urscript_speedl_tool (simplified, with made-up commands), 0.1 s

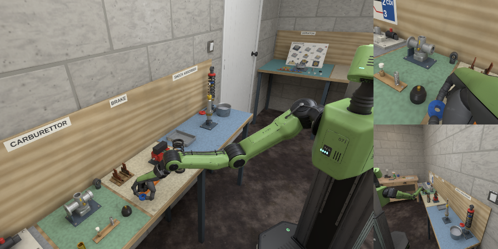R -214 717 656, -18 91 -36, -91 -1 42, 16, tips 17 25 106, 18 68 108, 6 45 65, -10 42 57. Base. Camera 768, -2 48 88, 100 3 0

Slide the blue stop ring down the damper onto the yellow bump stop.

speedl(in_tool([-0.003, 0.063, -0.238, -0.21, 0.10, 0.28]), a=5)
rq_move(252)
set_thumb([0.000, 0.000, 0.000])
set_index([0.000, 0.000, 0.000])
set_middle([0.000, 0.000, 0.000])
set_ring([0.000, 0.000, 0.000])
set_base([0.000, 0.000, 0.00])
